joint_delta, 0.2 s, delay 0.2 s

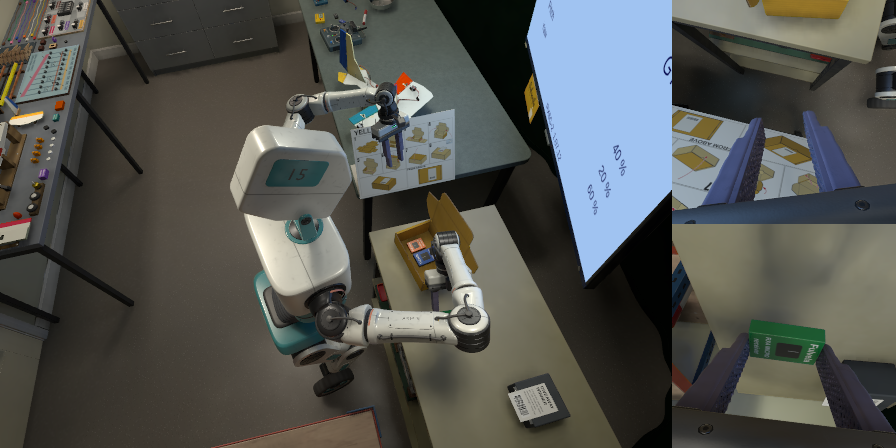R joints 108 34 -120 107 -85 105 -6, 386 -306 123, -18 -59 -79, 96 -28 0, 68. L joints 94 55 -78 90 -75 93 -43, 499 256 219, 4 -29 -96, -99 -16 1, 40. Torso joints 345. Base. Camera -8 -513 1303, 16 49 -86, 91 -41 -7

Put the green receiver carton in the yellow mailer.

R506319509395555476472494 L499501501500500499499500 B500500500
